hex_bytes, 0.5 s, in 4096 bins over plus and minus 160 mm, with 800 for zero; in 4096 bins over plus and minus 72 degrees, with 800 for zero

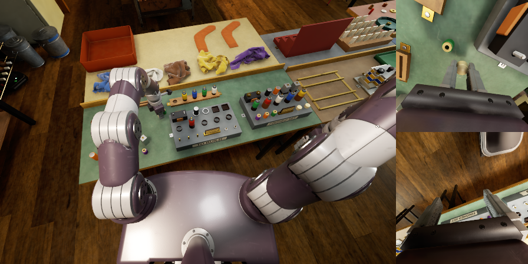R 454 622 256, 1 100 0, -100 1 0, 94. L -218 799 534, -1 100 0, 50 1 -87, 26. Base. Head 0 62. Camera 860, 0 88 47, 100 0 0

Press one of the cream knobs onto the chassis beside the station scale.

8027FB802800800800000AC7AAB42D7FF8028FCFFF800800800800800
